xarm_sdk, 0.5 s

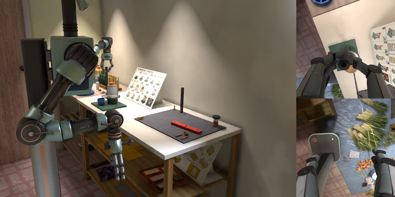R 185 -261 825, 0 -6 -100, 1 -100 6, 126, tips 0 -75 146, 12 74 147, -12 74 147. L 362 807 1093, -3 10 -99, 100 -8 -4, 9, tips 0 14 145, 12 -13 146, -12 -12 146. Base. Camera -26 -1238 1426, 33 90 -27, 94 -34 1
right.set_servo_cartesian([185.0, -260.6, 825.0, 176.5, -0.1, 0.6])
right.set_gripper_position(850)
right.move_thumb(0.0, -74.9, 145.6)
right.move_index(11.5, 73.7, 146.7)
right.move_middle(-11.5, 73.7, 146.7)
left.set_servo_cartesian([362.3, 807.1, 1093.0, -177.9, -5.8, 85.1])
left.set_gripper_position(63)
left.move_thumb(0.0, 14.1, 144.9)
left.move_index(11.5, -13.0, 145.9)
left.move_middle(-11.5, -11.7, 146.5)
base.move(0.0, 0.0, 0.0)

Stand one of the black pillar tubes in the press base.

right.set_servo_cartesian([185.0, -260.7, 824.9, 176.5, -0.2, 0.6])
right.move_index(11.5, 73.6, 146.8)
right.move_middle(-11.5, 73.6, 146.8)
left.set_servo_cartesian([362.5, 807.3, 1015.1, -178.2, -5.8, 85.1])
left.set_gripper_position(0)
left.move_thumb(0.0, -7.6, 134.2)
left.move_index(11.5, 3.9, 138.5)
left.move_middle(-11.5, 8.8, 136.6)
base.move(-0.2, 0.0, 0.0)
